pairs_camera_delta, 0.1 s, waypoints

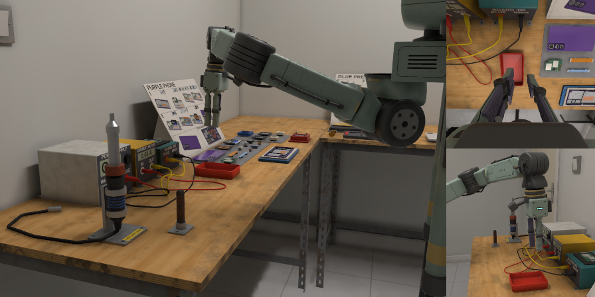R -28 -88 1319, -6 97 23, 35 -20 92, 26. Base. Camera 1121, 0 -98 -21

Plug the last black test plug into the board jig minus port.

done
